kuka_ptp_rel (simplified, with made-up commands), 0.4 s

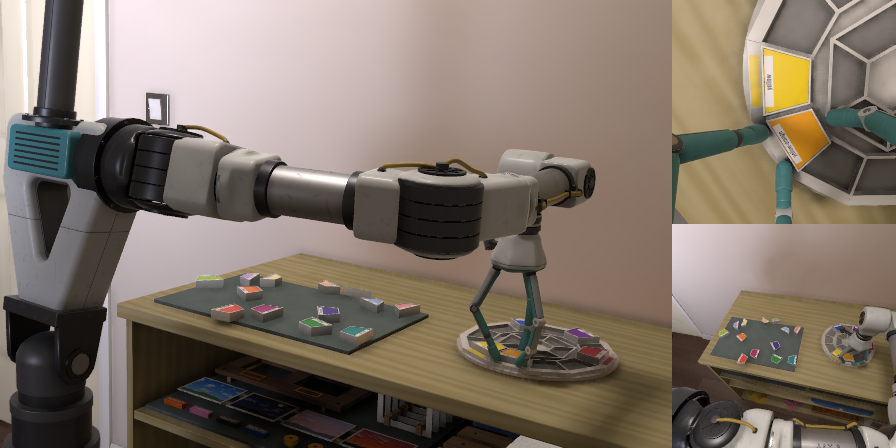R joints 83 86 -75 87 -92 91 -120, 474 -546 31, 0 0 -100, 52 -85 0, 50, tips 0 -22 199, 43 24 200, -19 11 199. Torso joints 258. Base. Camera -776 -1072 494, 80 56 -19, 58 -81 4

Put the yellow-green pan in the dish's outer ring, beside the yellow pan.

PTP_REL {A1 0.56, A2 0.11, A3 0.62, A4 0.18, A5 0.02, A6 1.17, A7 0.04}
GRIP(48.2)
